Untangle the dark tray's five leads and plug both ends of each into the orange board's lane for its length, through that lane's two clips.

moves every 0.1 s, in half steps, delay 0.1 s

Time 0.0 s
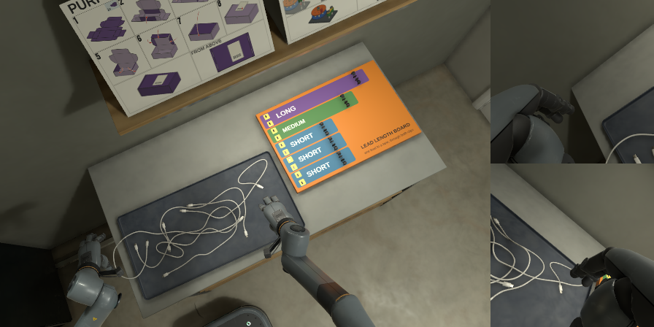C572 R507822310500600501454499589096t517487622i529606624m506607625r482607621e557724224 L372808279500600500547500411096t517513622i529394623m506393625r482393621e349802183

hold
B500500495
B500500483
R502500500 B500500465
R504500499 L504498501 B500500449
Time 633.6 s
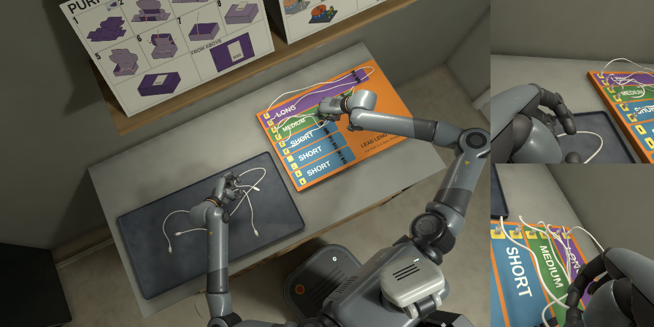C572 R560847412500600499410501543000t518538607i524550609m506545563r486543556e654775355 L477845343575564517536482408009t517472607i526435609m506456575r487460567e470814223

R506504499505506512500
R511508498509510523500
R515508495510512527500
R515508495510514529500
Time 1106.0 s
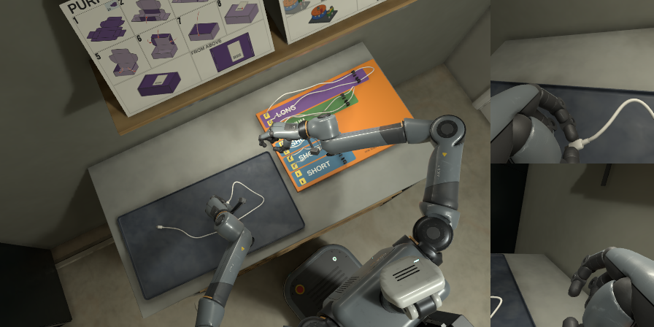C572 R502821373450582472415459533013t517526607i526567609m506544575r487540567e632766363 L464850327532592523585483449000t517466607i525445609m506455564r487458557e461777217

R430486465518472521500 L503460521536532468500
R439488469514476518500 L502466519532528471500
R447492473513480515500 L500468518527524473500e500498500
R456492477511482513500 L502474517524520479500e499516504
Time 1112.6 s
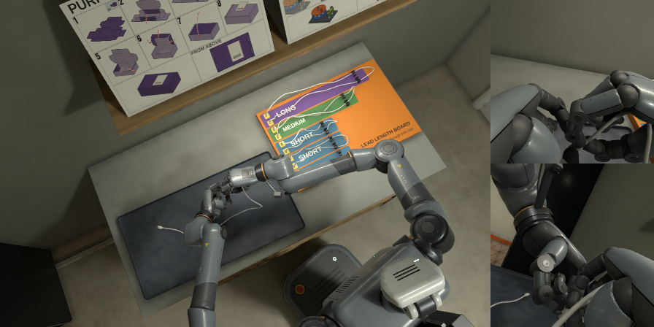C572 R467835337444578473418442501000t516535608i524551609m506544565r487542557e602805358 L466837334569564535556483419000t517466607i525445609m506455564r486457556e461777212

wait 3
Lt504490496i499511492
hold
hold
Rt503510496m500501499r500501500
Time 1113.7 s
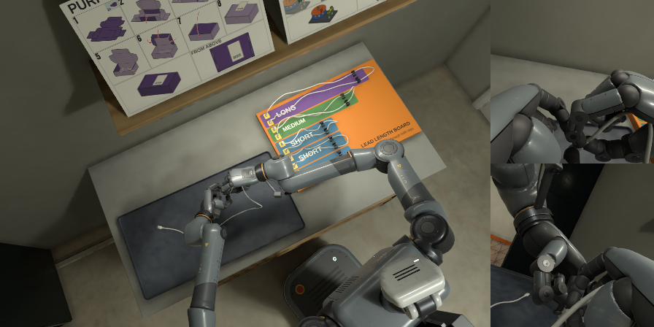C572 R467835337444578473418442501000t515535608i524551609m506545563r486543556e602805358 L466837334569564535556483419000t517466608i525445609m506455564r486457556e461777212

Rt504516492i499486490 Lt501497499i500503498
Rt505518491i499485489 Lt500501500i500499500
Rt505519490i499484488 Lt500502500
Rt504517491i499486489 Lt500503500i500498500
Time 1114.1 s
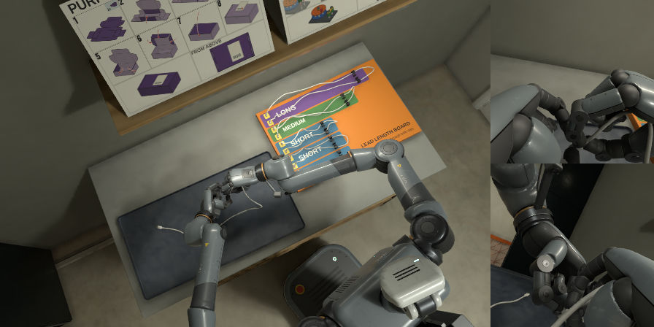C572 R467835337444578473418442501000t516535608i524551609m506545563r486543556e602805358 L466837334569564535556483419000t517466607i525445608m506455564r486457556e461777212

Rt503513494i499489493 Lt500503500i500497500
Rt502510495i499492494 Lt500506500i501492500m500500502r500501502
Lt500503500i501492500m500501505r500501505
Lm500502507r500503507
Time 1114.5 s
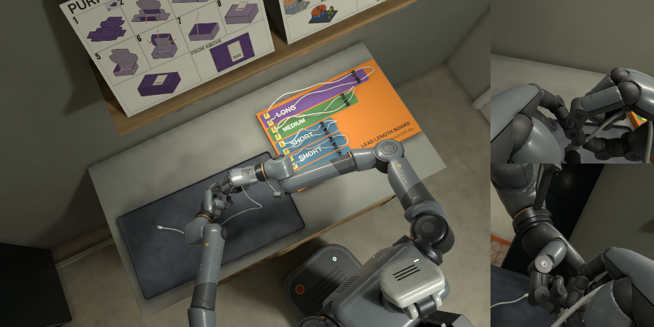C572 R467835337444578473418442501000t516535608i524551610m506545563r486543556e602805358 L467837334569564534556483419008t517471607i525439608m506455565r487458557e461777212

Li500498500m500501508r500502507
Lr500501505
Lm500499504r500500503
Lr500500502
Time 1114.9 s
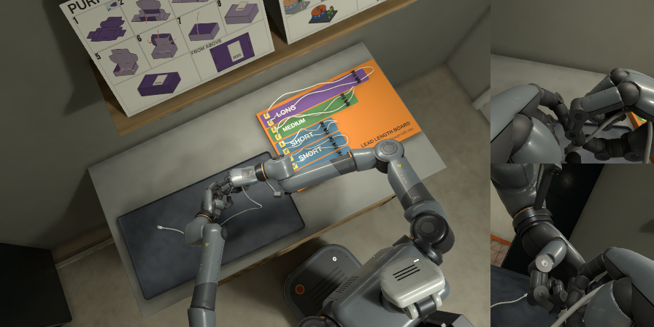C572 R467835337444578473418442501000t516535608i524551610m506545563r486543556e602805358 L467837334569564535556483419009t517472607i526435608m506457573r487460565e461777212

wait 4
L502498500
hold
hold
hold
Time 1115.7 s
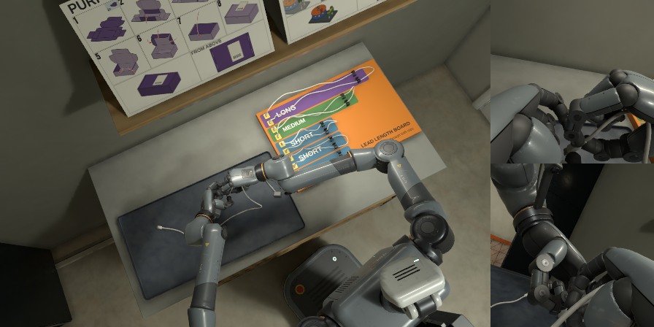C572 R467835337444578473418442501000t516535608i524551610m506545563r486543556e602805358 L467837334569564535556483419010t517472607i526435608m506456574r487460566e461776212

R522504509 L483484492
R548510522501500496500 L471472485500504500500
R567516528508500485500t503511495i499491494 L483480494500516500500
R579520529515498473500 L504498511500532500500
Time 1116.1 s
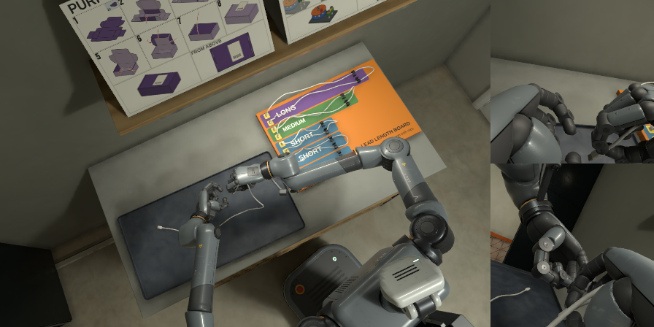C572 R474837340446580474417444501000t516535608i524551610m506545563r486543556e607803359 L463834332569564533554483418010t517472607i526435608m506456574r487460567e461776211

R587522533518496465500t503512494i499489493 L527518527498548500500
R590524536519496463500t503514493i499488491 L542532539500556500500
R594524537519496463500t504516492i499486490 L550538543500556500500
R596522537517496461500t504517491i499485489e515378497 L550534539500554500500
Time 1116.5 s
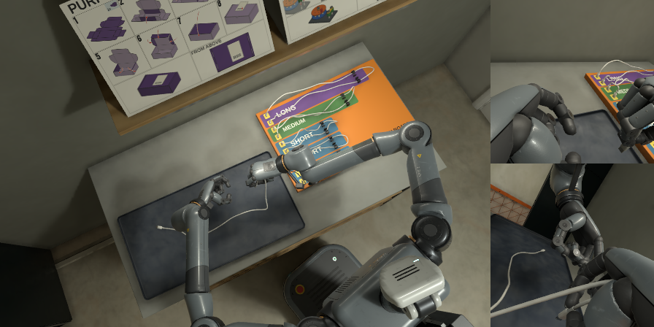C572 R494842347468593485406467493000t516535608i524551610m506545563r486543556e616782365 L470838338577564506521483404010t517472607i526435608m506456575r487460567e461786224

R595522535519496461500t504519490i499484488e511392490 L542526531500544500500
R589524531519498463500i499484487e509422488 L530520520500530502500
R574526528515498471500 L515510508500514502500
R557524522509498480500i499483487
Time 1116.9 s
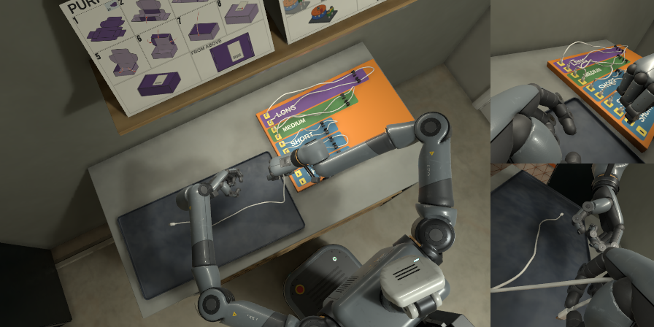C572 R514847355493600497401493489000t516535608i524551610m506545563r486543556e621762364 L478844343575563483493482402010t517472607i526435608m506456575r487460567e465794243

R549524520505498489500t504517491i499485489 L498500500
R543526518t503512494i499489492
R541530520t503510495i500491494 L500500500500500500500
R539530519
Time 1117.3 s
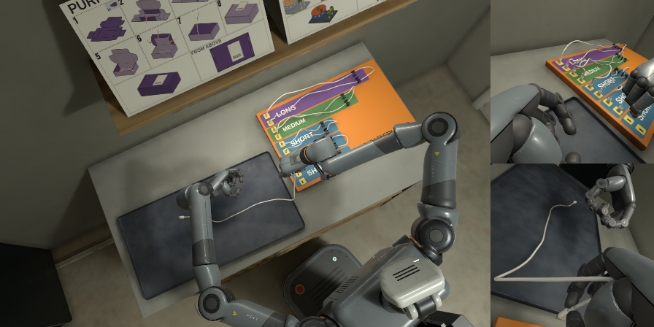C572 R525853359500600500401500487000t516535608i524551610m506545563r486543556e625760363 L478844343575564483493482402010t517472607i526435608m506456575r487460567e466794244

R535528517 L500500500
R529524515
R519516509
hold
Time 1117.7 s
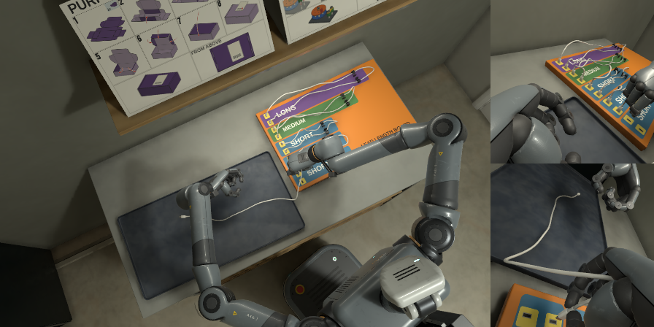C572 R532859362500600500401500487000t516535608i524551610m506545563r486543556e630762362 L478844343575564483493482402010t517472607i526435608m506456575r487460567e466794244

hold
hold
L513508480500486498500
L528516459501468494500e477492406
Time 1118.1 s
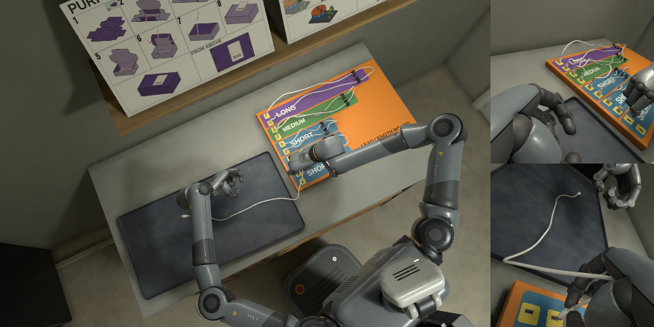C572 R532859363500600500401500487000t516535608i524551610m506545563r486543556e631762362 L478844343576564484494482402010t517472607i526435608m506456575r487460567e466794244

L541522440502456490500e478480376
L549524431500448490500
R500498500 L553528430501446488500
L552524436501450488500
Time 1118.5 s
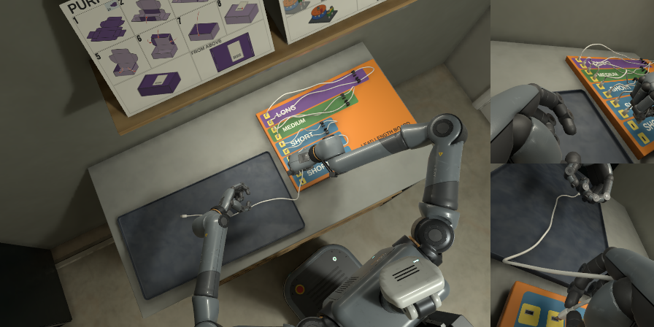C572 R532859362500600500401500487000t516535608i524551610m506545563r486543556e631762362 L487849330580559512527482405010t517472607i526435608m506456575r487460567e461790220

L539516456500464492500
L528504478502480492500e497450493
Re500500500 L528504488504490493500e496440526
L516506485501490496500e498422545
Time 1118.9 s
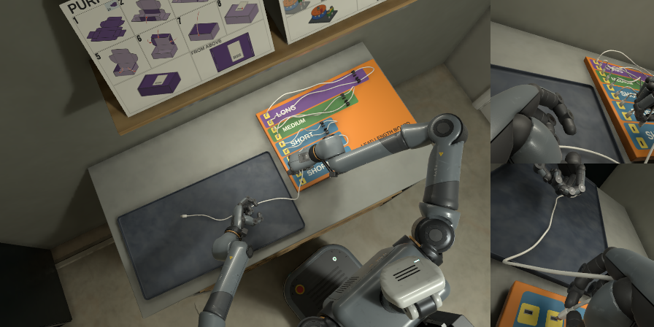C572 R532859363500600500401500487000t516535608i524551610m506545563r486543556e630762362 L495852323579554531547481414010t517472607i526435608m506456575r487460567e462778209

L501506488498490500500e500444533
L496504493
hold
hold
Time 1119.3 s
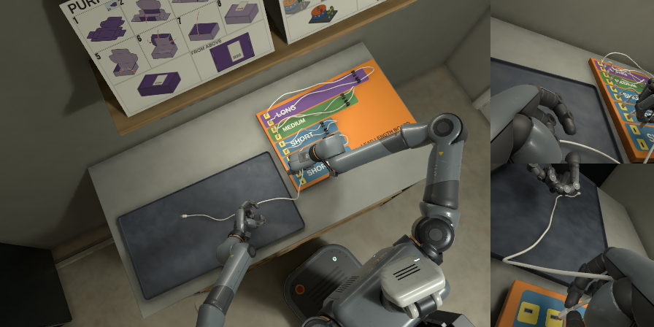C572 R532859363500600500401500487000t516535608i524551610m506545563r486543556e630762362 L496853321577553535551481416010t517472607i526435608m506456575r487460567e461767215

hold
R500504500501494506500
R500510500499488512500
R502510500497488512500
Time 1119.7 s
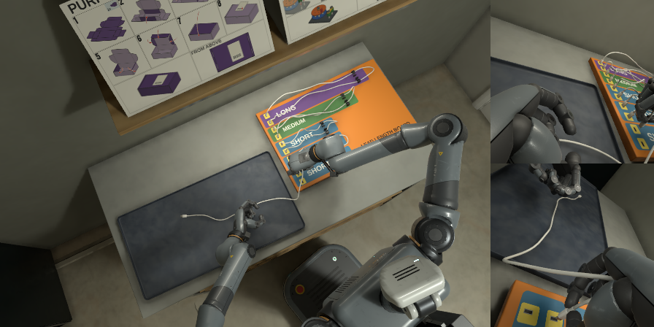C572 R532860363497600500401497484000t516535608i524551610m506545563r486543556e631762362 L495853321577553535551481416010t517472607i526435608m506456575r487460567e461767215

R500508498500490510500
R500508498501494506500
R500508500e500512502
R500508500e500510502
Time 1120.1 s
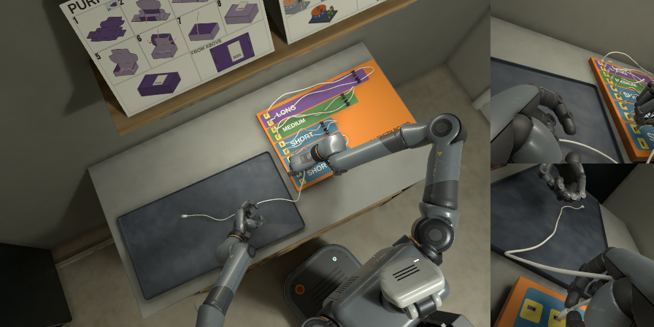C572 R532862363491600500403491478000t516535608i524551610m506545563r486543556e630762363 L495853321577553535551480416010t517472607i526435608m506456575r487460567e461767215

R500510500e500508502
R500506502e498506501
R500504502i499490493
R500504498t503512494i499489492
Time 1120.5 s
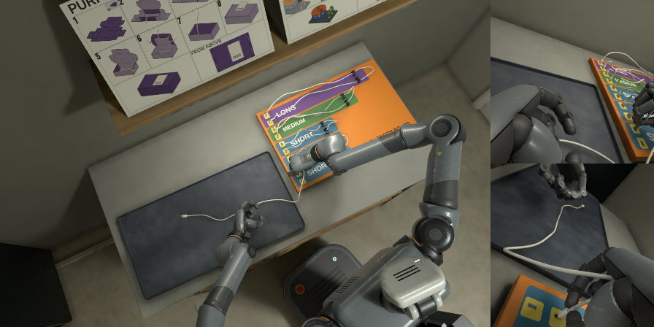C572 R532863363491600500403491478000t516535608i524551610m506545563r486543556e630764363 L496853321577553535551481416010t517472607i526435608m506456575r487460567e461767215

R503504497t503514493i499487491
Rt504516492i499486490
R500506500t504517490i499485488
Rt504519490i499483487
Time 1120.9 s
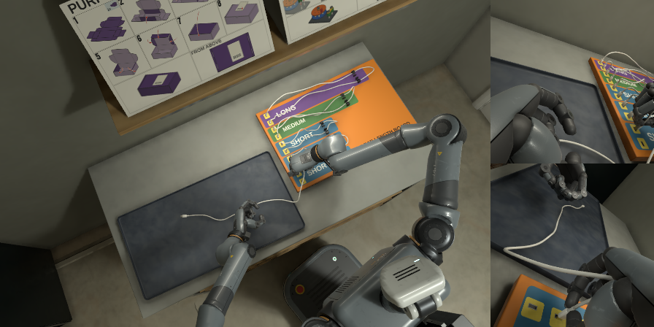C572 R532863363491600500403491478000t516535608i524551610m506545563r486543556e631764363 L496853321577553535551480416010t517472607i526435608m506456575r487460567e461767215

hold
hold
R502496499
R504488499500502502500
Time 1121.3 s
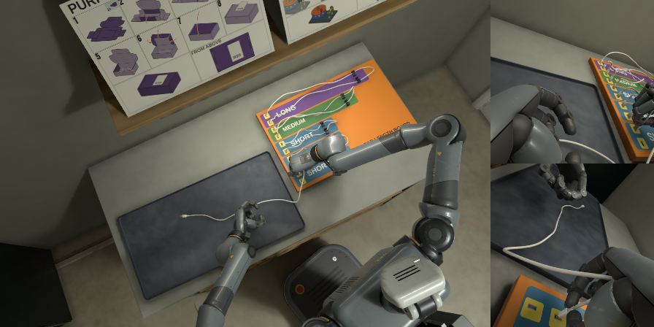C572 R532863363491600500403491478000t516536608i524551610m506545563r486543556e630764363 L496853321577553535551481416010t517472607i526435608m506456575r487460567e461767215

Rt505516491i499484488
Rt505512494i499488491
R500502498t504509496i499490493
R498506500
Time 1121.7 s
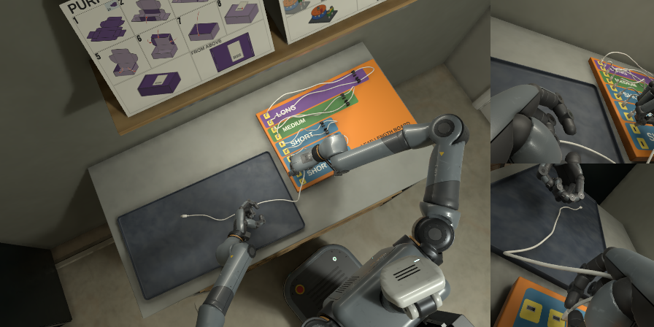C572 R532861363490599500403490479000t514536608i524551611m506545563r486543556e632763362 L496853321577553535551480416010t517472607i526435608m506456575r487460567e461767215

R498510500
R500510500
R501506502
R501506504t504511495i499489492
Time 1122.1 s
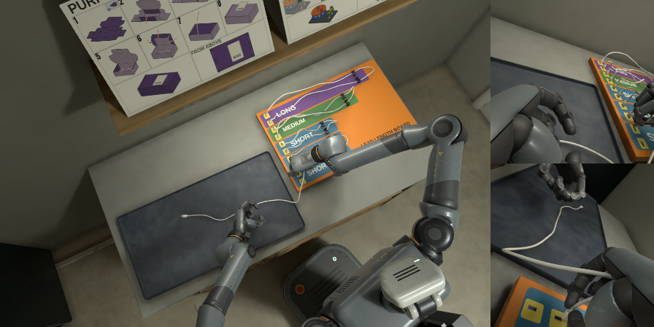C572 R532862362490599500403490479000t514536608i524551611m506545563r486543556e632764363 L496853321577553535551481416010t517472607i526435608m506456575r487460567e461767215

R502506500t505512494i499487491
R503506497t505514492i499486489
R502506499t505516492i499484488
R501506502t506517491i499483487
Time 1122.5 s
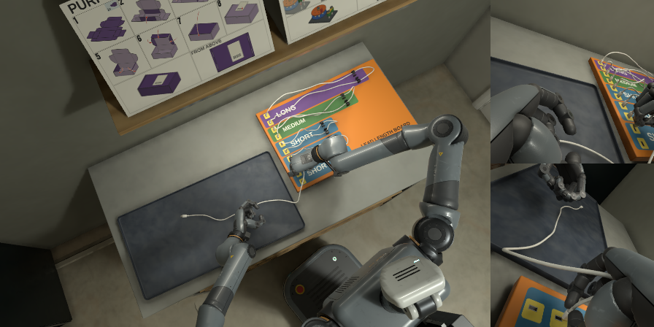C572 R532862362489599500403490479000t514536608i524551610m506545563r486543556e632765363 L496853321577553535551481416010t517472607i526435608m506456575r487460567e461767215

Rt506518490i499482486
hold
hold
R502498500
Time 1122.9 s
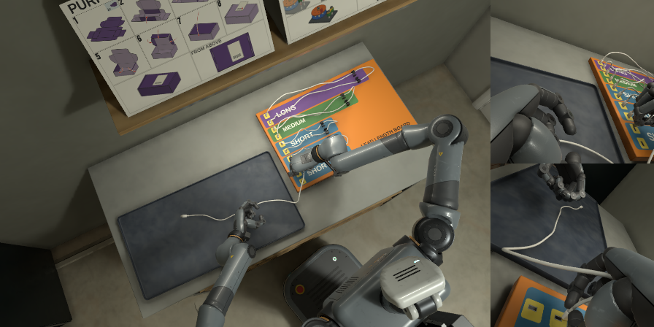C572 R532862362489599500403490479000t514537608i524551611m506545563r486543556e632764363 L496853321577553535551481416010t517472607i526435608m506456575r487460567e461767215

R503490503500500498500
R501490504495500495500t505516491i499484487
R500496502488498491500t504512494i499488491m500500499r500500499e485500503
R498498500483496486500t504509496i499490493
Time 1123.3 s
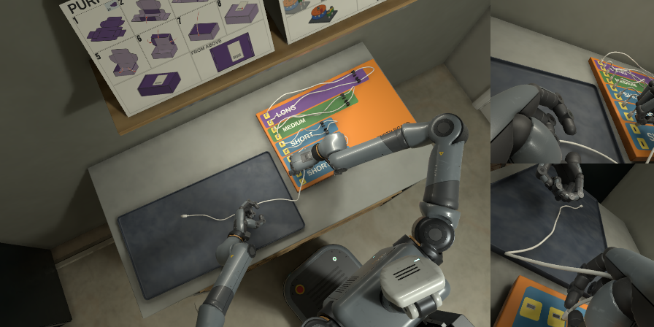C572 R532861363492600497402492479000t514537608i524551611m506545563r486543556e631762362 L496853321577553535551481416010t517472607i526435608m506456575r487460567e461767215

R499502498476496482500
R499500498477496484500r500500501
R499500498482496488500m500500501
Rt504511495i499489492
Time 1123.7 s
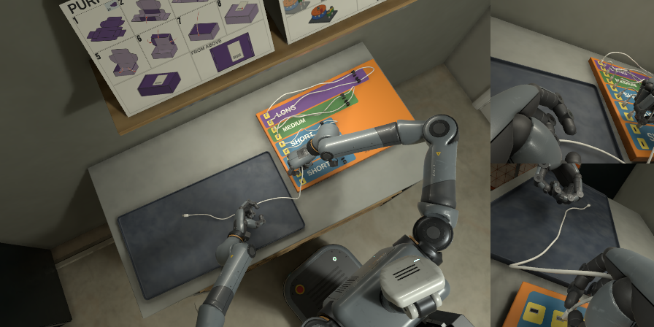C572 R532861362502599483403498478000t514536608i524551611m506545562r486543555e629768364 L496853321577553535551480416010t517472607i526435608m506456575r487460567e461767215

R500502500497500497500t504512494i499487491
Rt505514492i499486489
Rt505516492i499484488
Rt506517490i499483486
Rt506518490i499482486
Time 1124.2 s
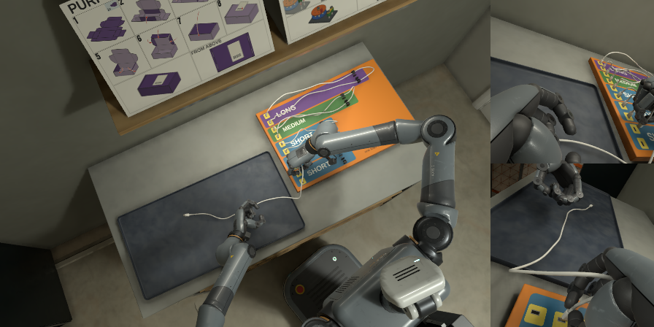C572 R532860362505598479403500477000t514537608i524551611m506545563r486543556e627769364 L496853321577553535551481416010t517472607i526435608m506456575r487460567e461767215

R500504498
R499508498
R499514498
R499514498
hold
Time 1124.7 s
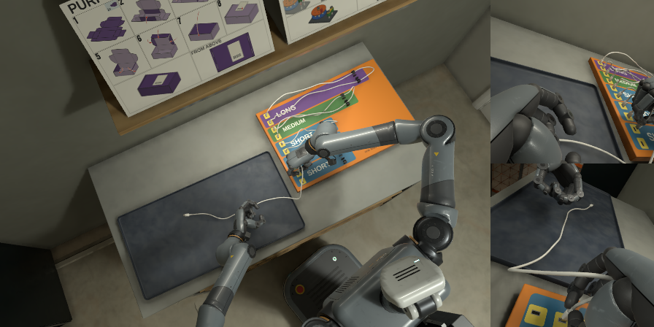C572 R532861362505598479403500477000t514537608i524551611m506545563r486543556e627769364 L496853321577553535551481416010t517472607i526435608m506456575r487460567e461767215

hold
hold
R500508500
R500512500
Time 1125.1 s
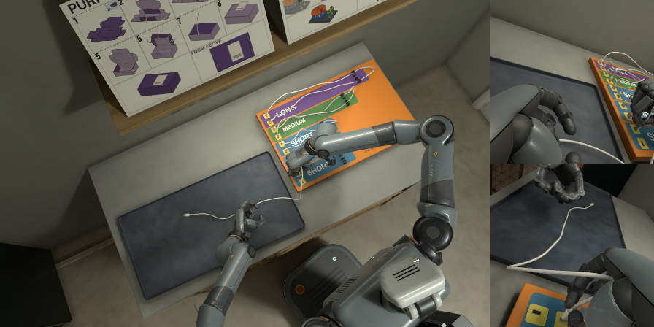C572 R532862362505598479403500477000t514537608i524551611m506545563r486543556e627770364 L496853321577553535551481416010t517472607i526435608m506456575r487460567e461767215

hold
hold
hold
R502512499t506520488i499481484
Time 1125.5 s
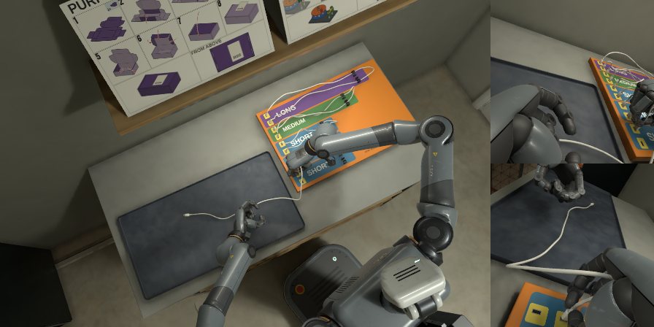C572 R532863362505598479403500477000t514537608i524551611m506545563r486543556e626770364 L496853321577553535551481416010t517472607i526435608m506456575r487460567e461767215

R504516499i498480483
hold
hold
hold
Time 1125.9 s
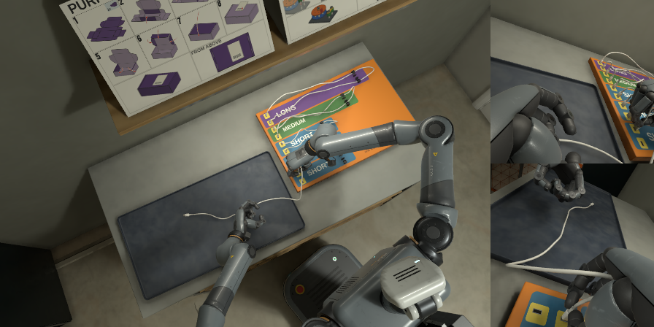C572 R532863361505598479403500477000t514536608i524551610m506545563r486543556e626770364 L496853321577553535551481416010t517472607i526435608m506456575r487460567e461767215

R506520499
R506524499
hold
hold
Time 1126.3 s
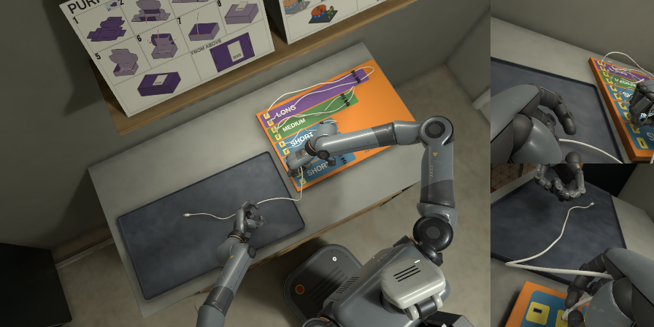C572 R532863361504598480403500477000t514536608i524552610m506545563r486543556e627771364 L496853320577553535551481416010t517472607i526435608m506456575r487460567e461767215

R506520499
hold
Rt507523486i499478481
R506522499t507524485i498477480
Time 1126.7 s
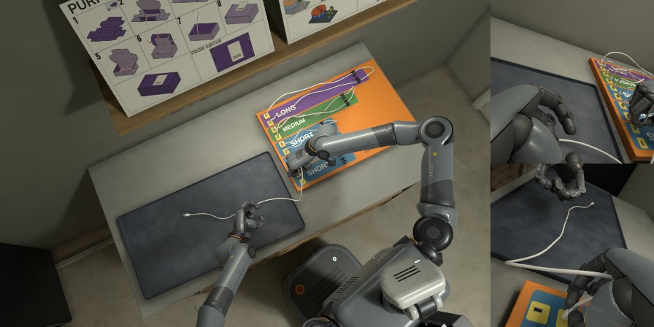C572 R532864361504598480403500477000t514536608i524552610m506545563r486543556e627771364 L496853321577553535551481416010t517472607i526435608m506456575r487460567e461768215

R506524499
R508524500
hold
hold
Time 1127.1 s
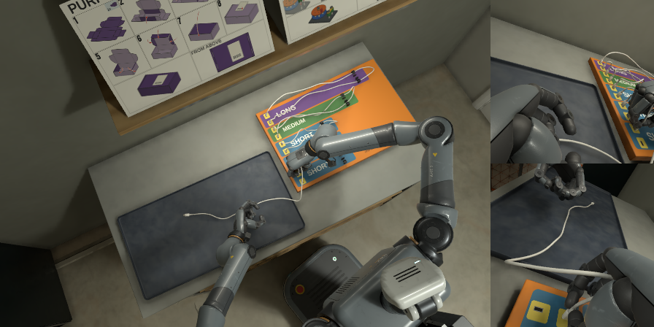C572 R532864362504598480403499477000t514537608i524552610m506545563r486543556e627771364 L496852320577553535551481416010t517472607i526435608m506456575r487460567e461767215

R506510501t507523486i499478481
R503498503t506521487i498479482
R503496503t505514492i499487488m500500503r500499503
Rt504498498i501504496m500498507r500499505
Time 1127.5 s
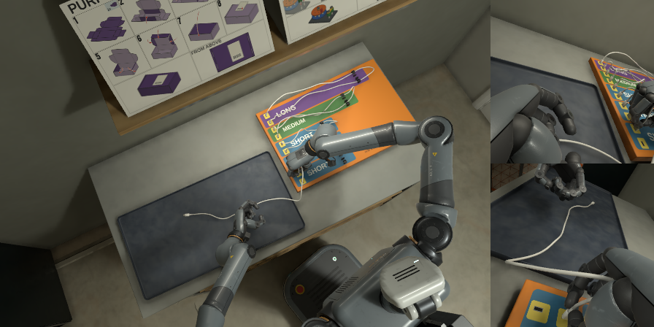C572 R532864362505598479403500477000t514537608i524552611m506545563r486543556e627771364 L495853321577553535551480416010t517472607i526435608m506456575r487460567e461768215

R504496501t503487500i502517498m500499507r500498509
Rt503484501i502519499m500500507r500499507
Rt500486501m500501509r500499508
Rt500494500i501506500m500501509r500499507
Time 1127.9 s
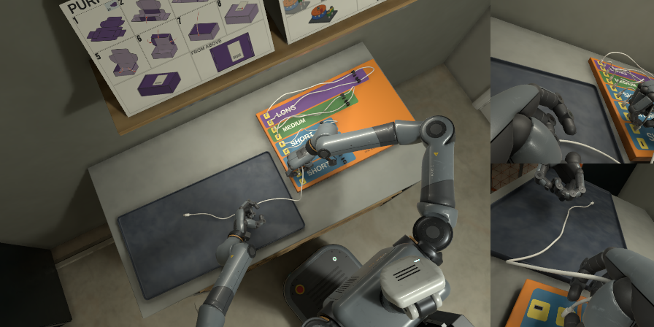C572 R533863362505598479403500477010t517528608i526565609m506544570r487541563e627771364 L496852321577553535551481416010t517472607i526435608m506456575r487460567e461767215

Rt500499499i500501500m500501507
Ri500499500m500501504r500500504
Rr500501502
Rm500500501r500501501
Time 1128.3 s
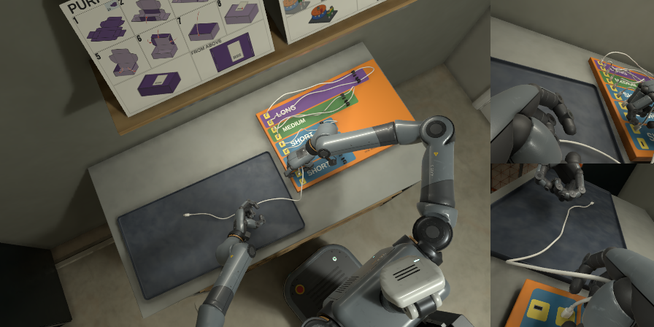C572 R533863362505598479403500477019t517522607i526571609m506544578r487539569e627771364 L496853321577553535551480416010t517472607i526435608m506456575r487460567e461767215

Rm500500499r500501499
Rm500500498
Rr500500499
Rm500499498r500500499
Rr500500499
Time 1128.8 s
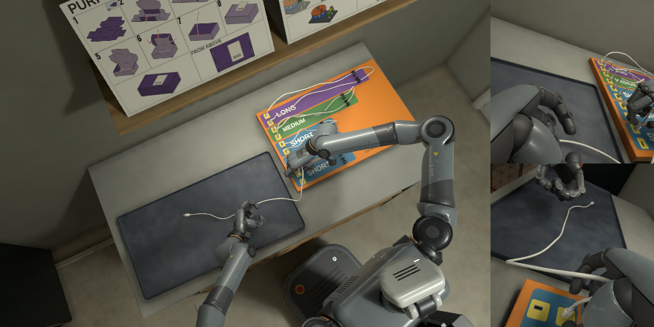C572 R533863362505598479403500477018t518522607i526570609m506545577r487540568e627771364 L496853321577553535551480416010t517472607i526435608m506456575r487460567e461767215

R500500502r500500499
R500486508m500500499e498490500
R500468516m500500499
R498450518
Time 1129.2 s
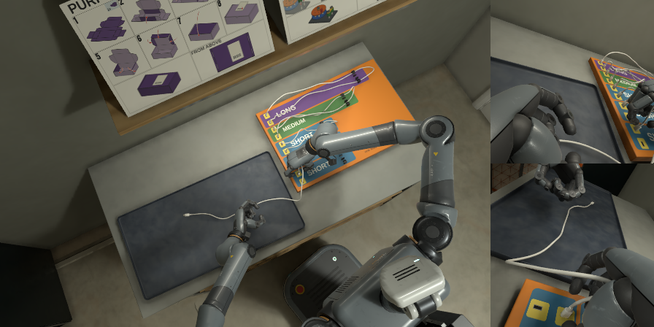C572 R533862363505598479403500477018t518522607i526570609m506544575r487540567e627770364 L496853321577553535551480416010t517472607i526435608m506456575r487460567e461767215

R498436516r500500499
R497430514
R497428512
R500428510e512470493
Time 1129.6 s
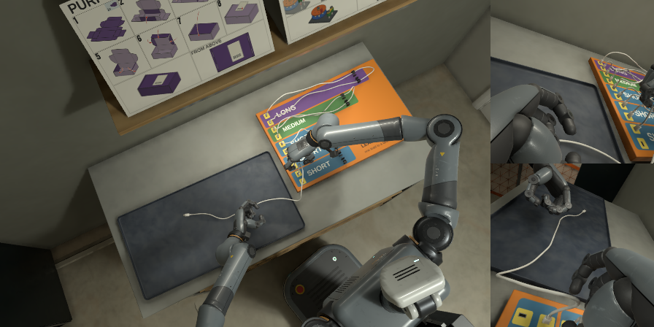C572 R532849366505598479403500477018t518522607i526570609m506544575r487540567e630765363 L496853321577553535551480416010t517472607i526435608m506456575r487460567e461767215

R500430510e510470492
R501444506e508478494
R503460505
R501480502
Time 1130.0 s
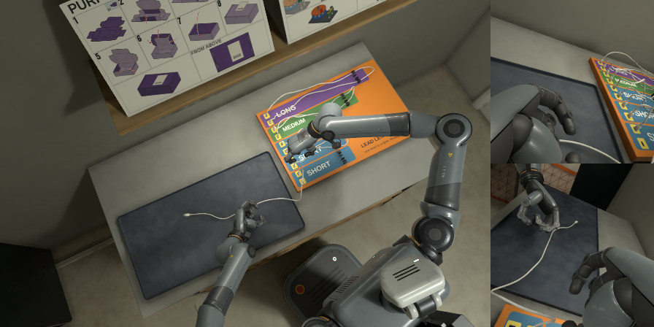C572 R532835368505598479403500477018t518522607i526570609m506544575r487540566e633759361 L496853321577553535551480416010t517472607i526435608m506456575r487460567e461768215

hold
hold
R500500500
hold
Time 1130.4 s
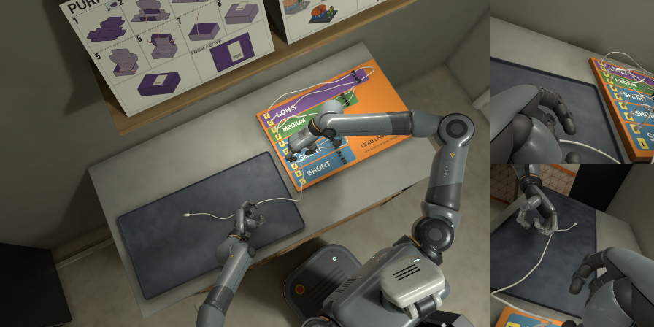C572 R532832369505598479403500477018t518522607i526570609m506544575r487540566e633759361 L495853321577553535551480416010t517472607i526435608m506456575r487460567e461767215

L486498499499502506500
L461496499496504516500
L430494500494508525500
L405494500490512535500
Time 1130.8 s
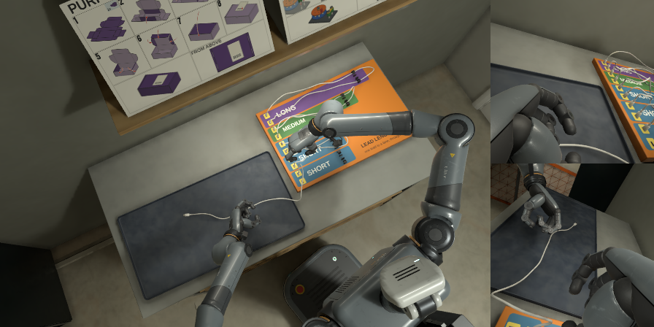C572 R533832369505598479403500477018t518522607i526570609m506544575r487540566e633759361 L490852321574560532551483415010t517472607i526435608m506456575r487460567e462766215

L387494498488512540500
L379492500487514544500e503476513
L377492500487514546500e502480519
L377490500487514548500e501484521
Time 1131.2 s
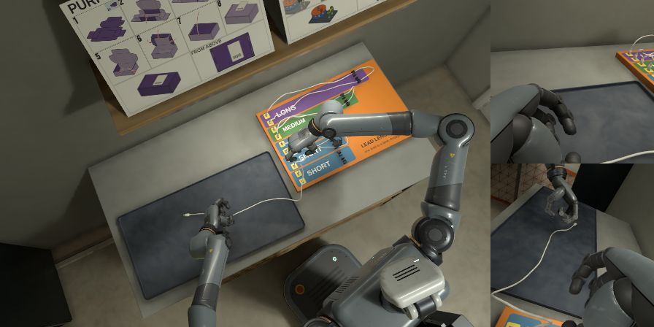C572 R532832368505598479403500477018t518522607i526570609m506544575r487540566e633759361 L464851320554582519546491412010t517472607i526435608m506456575r487460567e462762215

L377494500487514548500
L377494500487514546500
L383498499487514546500
L393502499489514545500
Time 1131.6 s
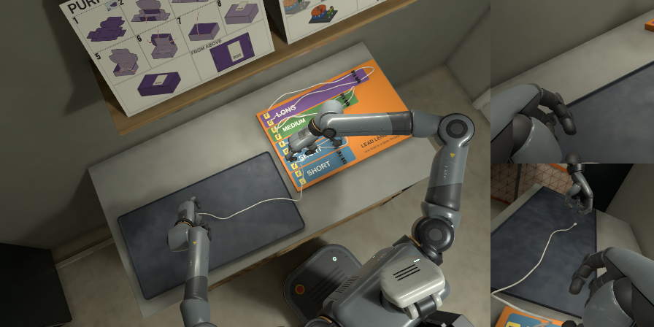C572 R532832369505598479403500477018t518522607i526570609m506544575r487540566e633759361 L436851319524597506539496408010t517472607i526435608m506456575r487460567e462761220

L418516499492510535500e498506533
L449540498495504519500e498514533
L473550500498502508500
L490552500
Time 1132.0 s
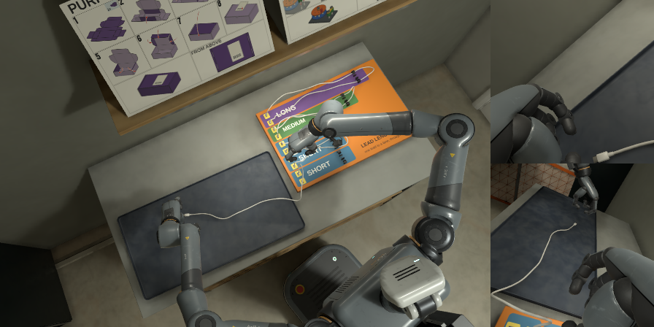C572 R532832369505598479403500477018t518522607i526570609m506544575r487540566e633759361 L420855319504600500533499406010t517472607i526435608m506456575r487460567e462763227

L498536500
L502516499
hold
L502500500
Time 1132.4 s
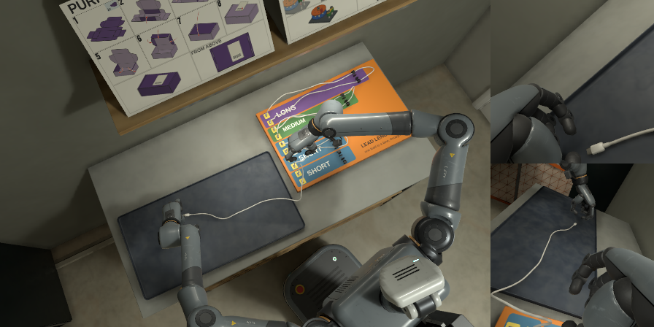C572 R532832369505598479403500477018t518522607i526570609m506544575r487540566e633759361 L419863319503600500533499406010t517472607i526435608m506456575r487460567e461767229

hold
L503510503500500502500t500499500i500501500
L511528505499502504500t501496499i500503499m500501499r500500499
L515536508501502504500t500499500i500501500m500501500r500499500
